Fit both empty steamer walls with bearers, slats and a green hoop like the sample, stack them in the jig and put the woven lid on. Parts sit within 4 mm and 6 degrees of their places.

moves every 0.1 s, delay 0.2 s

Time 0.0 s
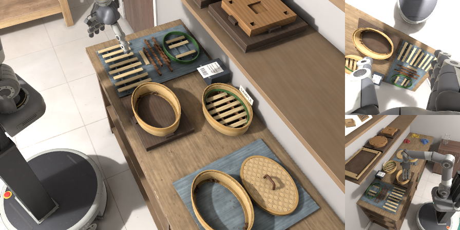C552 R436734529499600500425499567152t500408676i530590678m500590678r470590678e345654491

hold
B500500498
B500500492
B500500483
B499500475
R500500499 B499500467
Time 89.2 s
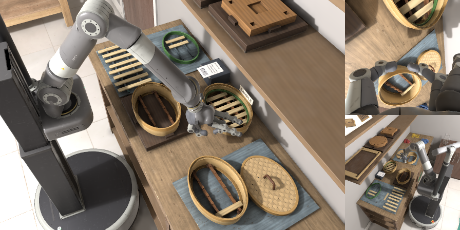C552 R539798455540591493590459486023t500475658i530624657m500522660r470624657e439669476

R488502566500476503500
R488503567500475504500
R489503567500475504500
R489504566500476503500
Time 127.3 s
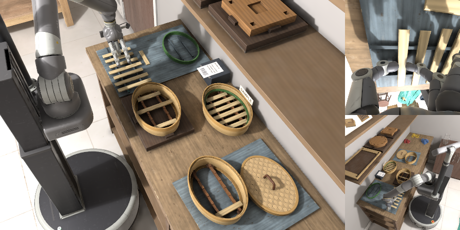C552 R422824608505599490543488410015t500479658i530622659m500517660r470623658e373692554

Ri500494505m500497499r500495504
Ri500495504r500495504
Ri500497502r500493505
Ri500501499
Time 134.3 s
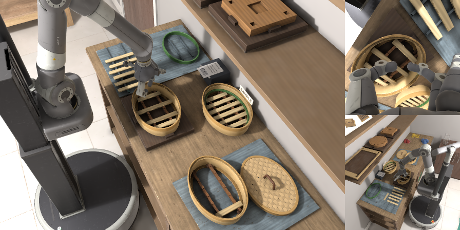C552 R470798520502600504544495590023t500475658i530624658m500522660r470621661e406656494

R480500537501530499500
R480501537501530500500e490502515
R480502538502531500500e489503518
R480503538501531499500
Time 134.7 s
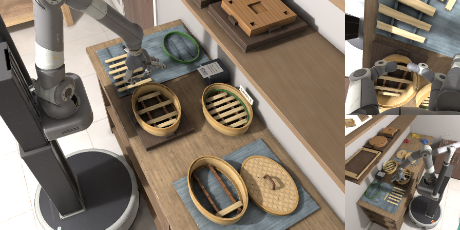C552 R462798534505600504576494565023t500475658i530624657m500522660r470625657e401656497

R479503538501531499500
R479504539501532499500
R478505542501533499500
R477506544501535499500
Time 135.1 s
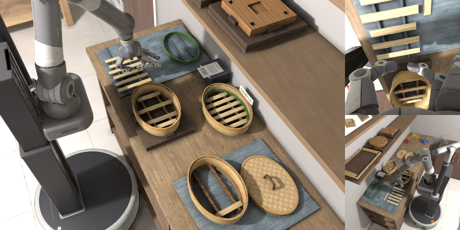C552 R452799553508600501598492516023t500475658i530624657m500522660r470625657e396658506

R475508547500538499500
R473510550500541499500
R472513552500542499500
R474515550500540499500
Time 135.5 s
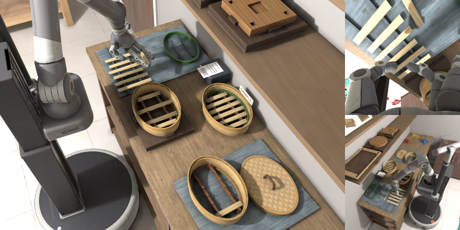C552 R441802573509599495591490461023t500475658i530624657m500522660r470625657e388663521

R478518543500535499500
R482520535500529499500
R488519522501518500500
R494516511501509500500
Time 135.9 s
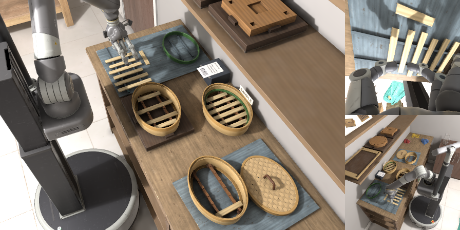C552 R430810593507599489554487417023t500475658i530624657m500522660r470625657e377676540

R499509503
hold
hold
hold
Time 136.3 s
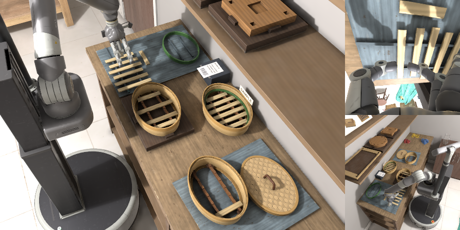C552 R427815598506599488543487411023t500475658i530624657m500522660r470625657e374684547

hold
hold
hold
R500506500500501500500
R500513500e498509508
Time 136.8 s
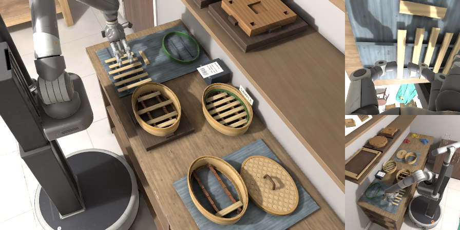C552 R427815598506599489543488411023t500475658i530624657m500522660r470625657e375683547

R500516500
R499514500
R500511499
R500507500
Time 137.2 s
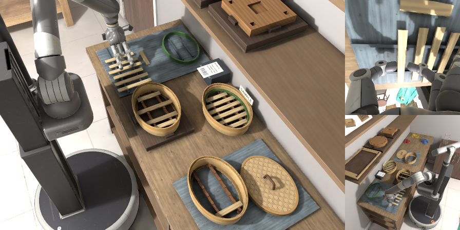C552 R427820598505599489543487410023t500475658i530624657m500522660r470625657e374686550

R500504500
R500503500
hold
hold
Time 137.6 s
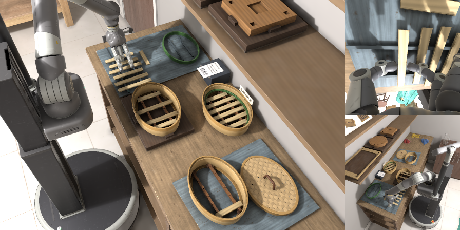C552 R427824598506599489542488410023t500475658i530624657m500522660r470625657e375688551

Rt500504500m500496500
Rt500505500m500495500
Rm500495500
Rt500504500m500495500
Rt500499500i500499501m500498499r500499501
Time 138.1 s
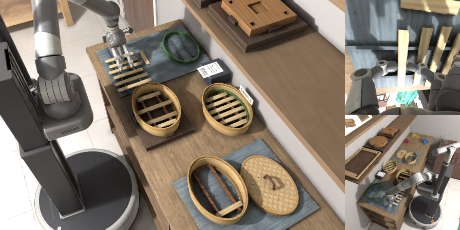C552 R427824598506599489543488410018t500478658i530624657m500519660r470625657e375688551

Rt500500499i500494505m500496498r500496504
Ri500493506r500494505
Rt500503499i500492506r500493505
Ri500492506r500496503
Ri500493505m500497499
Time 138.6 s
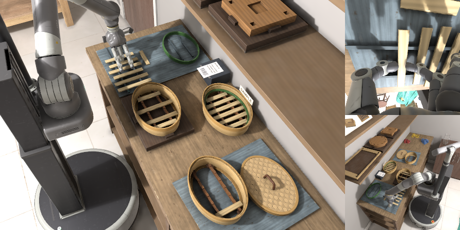C552 R427824598506599489543488410015t500478658i530620661m500517660r470621661e375688551

Rt500502499i500493504r500502498
Ri500495503
hold
hold
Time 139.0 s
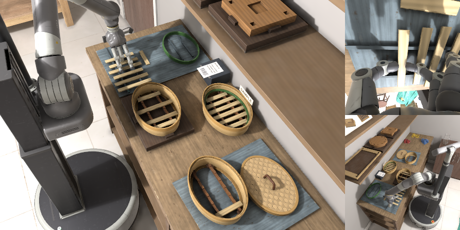C552 R427824598506599489543488410015t500479658i530612667m500517660r470613667e375688551

hold
R500499499
R500497499
R500494499
R502485497
R506475491
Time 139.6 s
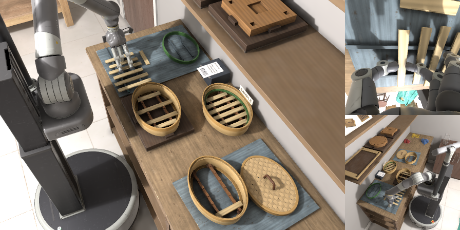C552 R427823598506599489543488410014t500479658i530608669m500517660r470610669e375688551

R515469476
R523470460499500500500
R529476450498500500500
R531481446
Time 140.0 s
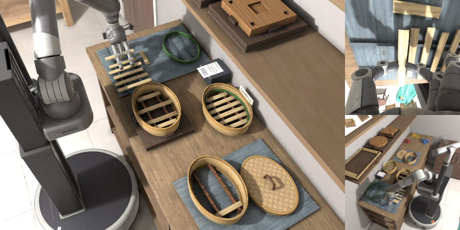C552 R430814593506599489543488410014t500479658i530608669m500517660r470610669e375681545

R532485445498500500500
R532488444498500499500
R532490444497500499500
R532491444497499499500
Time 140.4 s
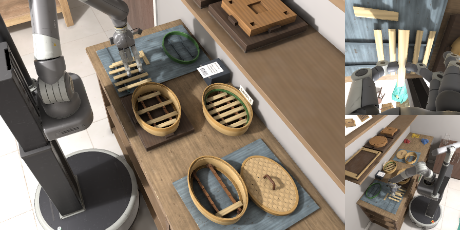C552 R444805570506599488543487411014t500479658i530608669m500517660r470610669e382670532

R533492444
R533493444498500499500
R533494443
R532495444498500499500
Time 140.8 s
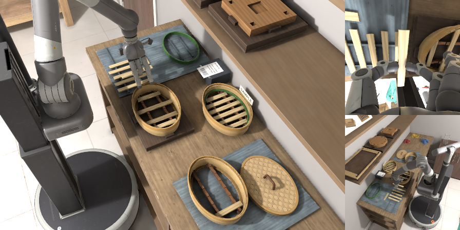C552 R458801546507599486544484411014t500479658i530608669m500517660r470610669e390664522

R532496444497500499500
R533497444
R533497444498500499500
R532497444498500498500
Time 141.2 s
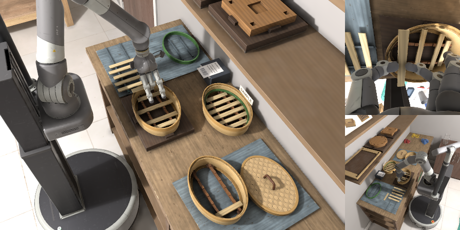C552 R472798521508598484544482412014t500479658i530608669m500517660r470610669e398662515

R532498444498500498500
R533499444498500499500
R534499444498500499500
R533499444498500499500
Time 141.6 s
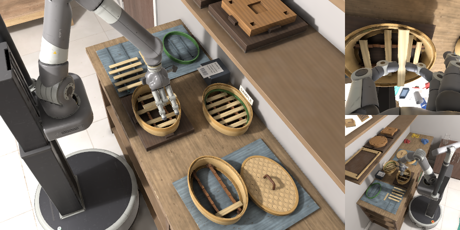C552 R487797496509598482544480412014t500479658i530608669m500517660r470610669e409662511

R532499444498500498500
R532500444
R532501444498500499500
R532502444498500499500
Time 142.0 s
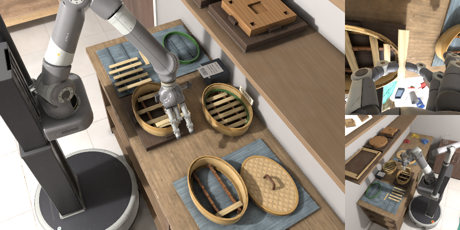C552 R502797471510597480544477413014t500479658i530608669m500517660r470610669e423666507

R533502445498499498500
R532502444
R532503444499500498500
R533504444
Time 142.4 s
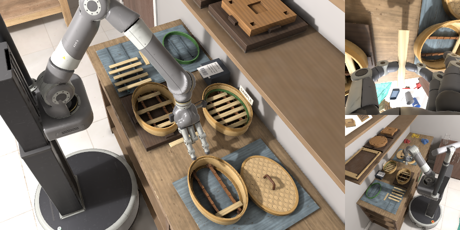C552 R515798449510597478544476414014t500479658i530608669m500517660r470610669e439672499

R533505445498500498500
R533506445
R532508445498500498500
R531510447
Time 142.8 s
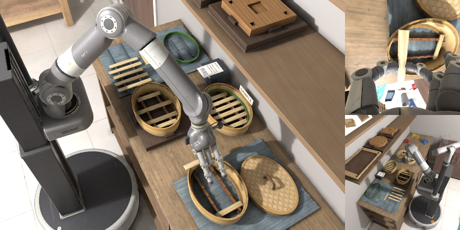C552 R531800421511596476544473414014t500479658i530608669m500517660r470610669e454682486

R528512453499499498500
R524513462499499498500
R516513475499500498500
R510512488499500498500
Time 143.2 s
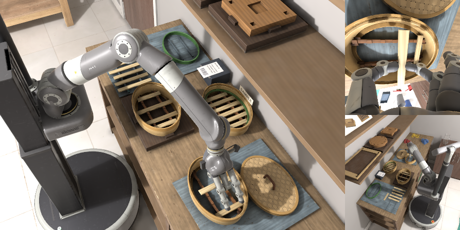C552 R544804398512596474544472415014t500479658i530608669m500517660r470610669e466696471

R505507496
hold
hold
hold
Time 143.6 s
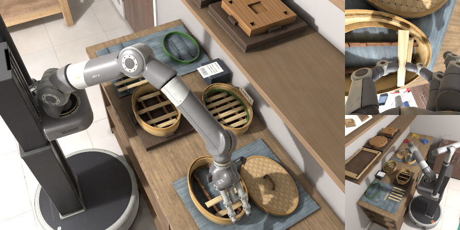C552 R549809390513596474544471415014t500479658i530608669m500517660r470610669e470703465

hold
hold
hold
R501511500
R501522500
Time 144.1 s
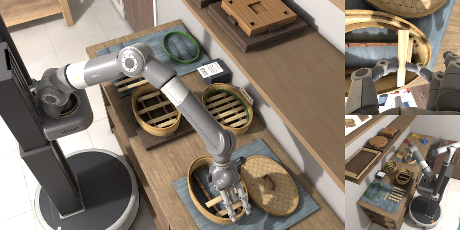C552 R549809390514595473544470415014t500479658i530608669m500517660r470610669e470703465

R501526499500500499500
R502520500
R500512500
R500506501
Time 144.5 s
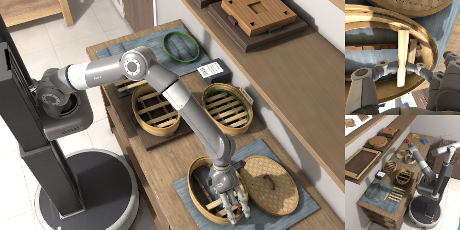C552 R550817390514595474544470415014t500479658i530608669m500517660r470610669e471707464

R499504502
R499503502r500505497
R500502502t500501500m500499500r500501500
Rt500499500m500501500r500498501
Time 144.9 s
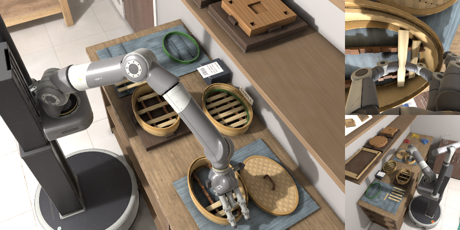C552 R550820390515595473544469416014t500479658i530608669m500517660r470612667e472708464

Rt500497500m500502500r500497502
Rt500496500m500504500r500498502
hold
Rr500499501
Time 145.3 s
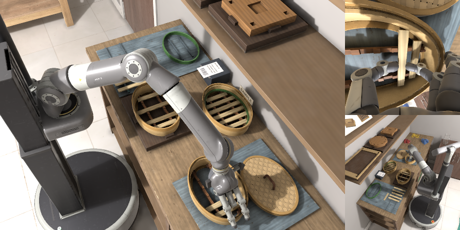C552 R550820390515595473544469416016t500478658i530609669m500517660r470613667e472708464

Rr500501499
hold
Ri500498501r500497502
Rr500496503
hold
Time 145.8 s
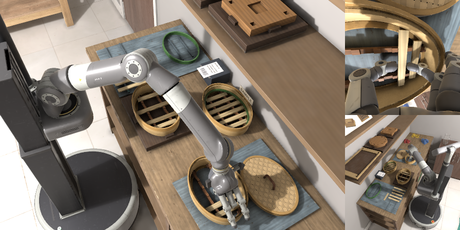C552 R550821390515595473544469416022t500476658i530609668m500521661r470614666e472708464

Rr500497502
Rr500496503
hold
R500499501
R499487501r500496503
R498474504r500495503
R489467520i500503498m500501500r500502499
R478469538501500501500i500510494r500511492e481463533
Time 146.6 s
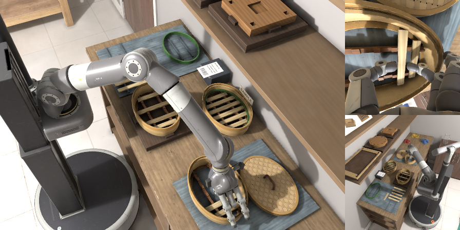C552 R550820390515595473544469415022t500475658i530608669m500521661r470611668e472707464

R471475551i500513491r500511492
R468482556501500502500i500511492r500514489
R467488557i500507494r500510492
R466490558501501502500
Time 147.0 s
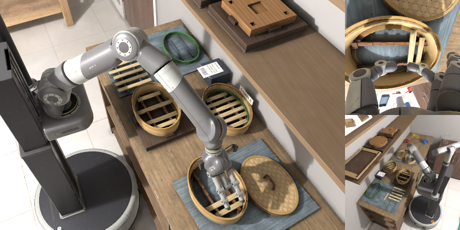C552 R542805405515595474544470415023t500475658i530617664m500522661r470614666e463692476

R466492558501501502500i500502498r500503497
R467493559
R467494558502500502500i500501499r500503497
R466494558r500504496
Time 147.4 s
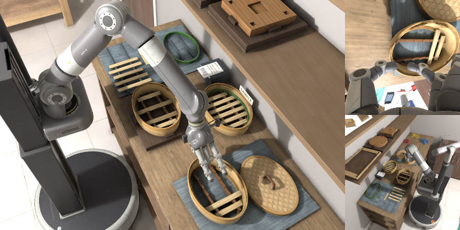C552 R527801430514596475544471415023t500475658i530623658m500522661r470622659e449678492

R466495558
R467496559501501502500
R467497559
R466497558501500502500r500505496
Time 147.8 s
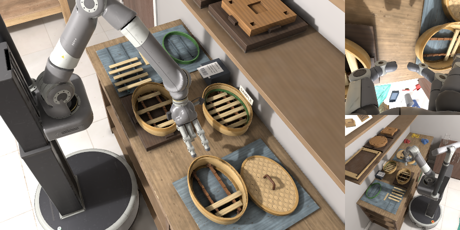C552 R511798455514596477544473414023t500475658i530624657m500522661r470622660e432669504

R466498559501500502500
R467499559r500502498
R467499558501500501500
R467499558502501501500
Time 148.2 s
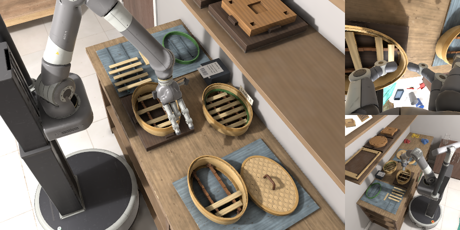C552 R496796481512597478544475414023t500475658i530624657m500522661r470625657e416664511

R466500558502501502500
R467501558
R467502559e475502513
R466502559502500501500e476504514
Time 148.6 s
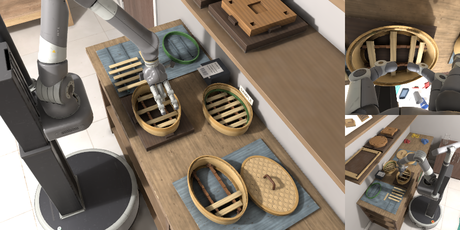C552 R482796507511597480543477413023t500475658i530624657m500522661r470625657e401662515

R467503558e479505513
R468504558502500502500e482506514
R467505558
R467506558
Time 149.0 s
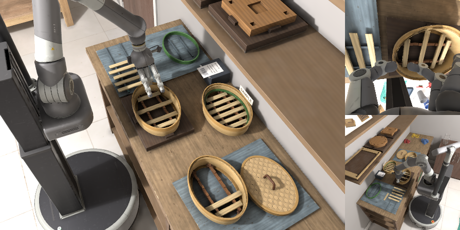C552 R466797532510598481543478412023t500475658i530624657m500522661r470625657e390663521

R467508558502500501500
R468510557
R468513556502500501500
R469517555
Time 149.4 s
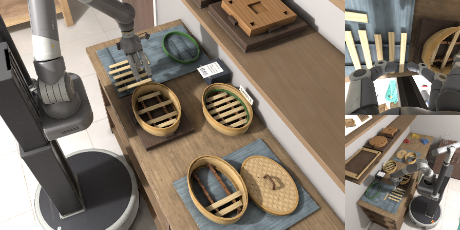C552 R451800558509598482543480412023t500475658i530624657m500522661r470625657e382668530

R474521548502500501500
R479524538
R488522523
R495518511
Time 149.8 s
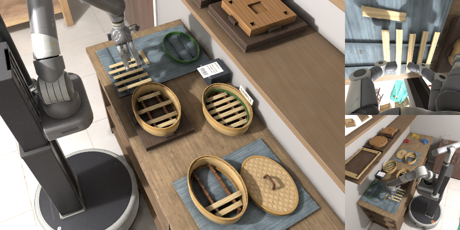C552 R438807581508598483543481412023t500475658i530624657m500522661r470625657e375677541

R500511503
hold
hold
hold
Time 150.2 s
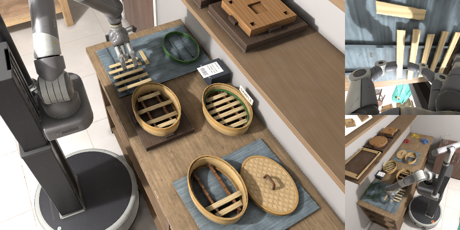C552 R434815588508598484543482412023t500475658i530624657m500522661r470625657e374683547

R500500500
hold
hold
R500507500500501500500
R499514500
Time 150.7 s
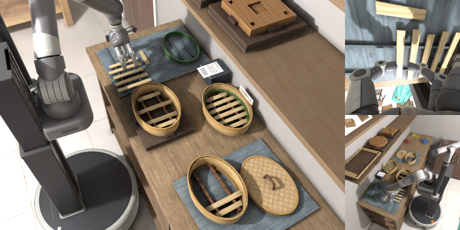C552 R434815588508598484543482411023t500475658i530624657m500522661r470625657e374683546

R499517500500501500500
R499515500
R500511499
R500507500
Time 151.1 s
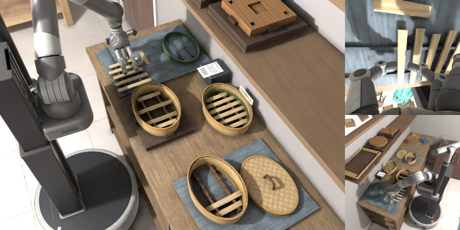C552 R434821588507598484542482411023t500475658i530624657m500522661r470625657e375686549

R500504500
R500502500
R500501499
hold
